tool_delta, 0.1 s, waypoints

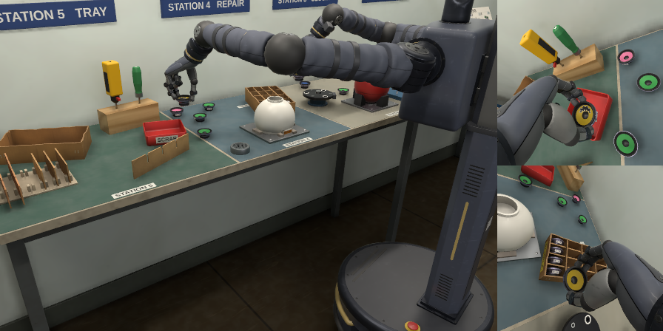R 184 368 1496, 1 100 -1, -99 1 12, 43, tips 15 17 124, 24 75 126, 6 74 125, -10 43 56, -22 42 51. L -201 386 1261, 0 100 0, 90 0 -44, 43, tips 15 -17 124, 24 -74 126, 6 -75 125, -10 -42 56, -22 -41 51. Base. Camera 522, 0 45 90, 100 -1 0

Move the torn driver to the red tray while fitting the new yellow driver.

R528510496499500496486t501514498i499493499m500492498r500499500l500500500 L486482507501500495486t501486498i499507499m500507498r500500500l501501501 B500500500
